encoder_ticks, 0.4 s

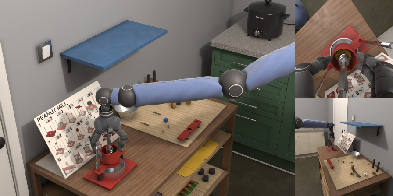R joints 58 -2 0 31 4 -89 -16, 1084 -202 931, -2 1 -100, 97 24 -1, 69, tips 0 -47 176, 15 45 178, -15 44 178. Torso joints 918. Base. Camera 850 1393 2129, 4 -86 -51, -100 -3 -1
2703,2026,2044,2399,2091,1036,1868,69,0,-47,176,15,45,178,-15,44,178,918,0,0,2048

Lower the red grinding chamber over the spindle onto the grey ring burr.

2703,2026,2045,2391,2090,1044,1869,54,0,-31,174,15,32,176,-15,32,176,918,0,0,2048
